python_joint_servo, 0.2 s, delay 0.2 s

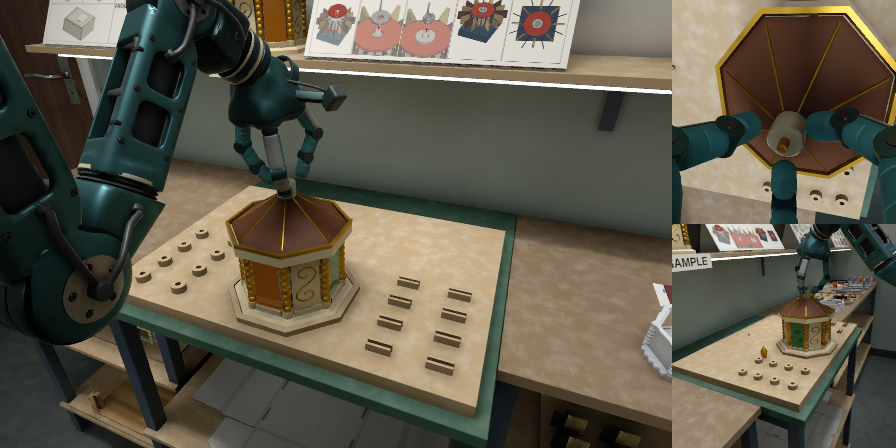R joints 22 1 140 -21 -92 -156, 380 -168 1017, 20 -11 -97, -57 80 -21, 34, tips 0 -26 152, 22 13 151, -21 12 151. Torso joints 752. Base. Camera -156 -240 1242, 87 1 -49, 0 -100 -1
arm.servo_j([0.382, 0.010, 2.451, -0.369, -1.607, -2.726])
arm.gripper.move(0.034)
arm.move_thumb(0.000, -0.026, 0.152)
arm.move_index(0.022, 0.013, 0.151)
arm.move_middle(-0.021, 0.012, 0.151)
torso.move(0.752)
base.move(0.000, 0.000, 0.000)

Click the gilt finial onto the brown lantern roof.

arm.servo_j([0.185, 0.148, 2.376, -0.660, -1.816, -2.606])
arm.gripper.move(0.041)
arm.move_thumb(0.000, -0.029, 0.153)
arm.move_index(0.024, 0.014, 0.152)
arm.move_middle(-0.024, 0.014, 0.152)
